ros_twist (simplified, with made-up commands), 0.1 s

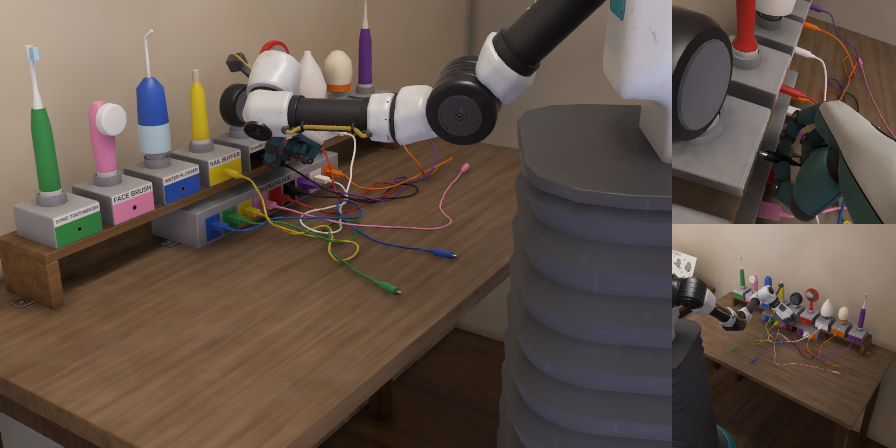R 529 -507 86, 35 -14 -92, -50 -86 -6, 0, tips 17 35 107, 22 55 108, 7 45 62, -10 43 56, -22 42 51. Base. Camera 202 827 533, 16 -91 -38, -99 -16 -1

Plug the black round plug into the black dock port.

twist: {linear: {x: 0.015, y: -0.001, z: -0.004}, angular: {x: 0.00, y: 0.00, z: 0.00}}
gripper: {position: 0.000}
thumb: {thumb_x: 0.000, thumb_y: 0.000, thumb_z: 0.000}
index: {index_x: 0.000, index_y: 0.000, index_z: 0.000}
middle: {middle_x: 0.000, middle_y: 0.000, middle_z: 0.000}
ring: {ring_x: 0.000, ring_y: 0.000, ring_z: 0.000}
little: {little_x: 0.000, little_y: 0.000, little_z: 0.000}
cmd_vel: {linear: {x: 0.000, y: 0.000}, angular: {z: 0.00}}
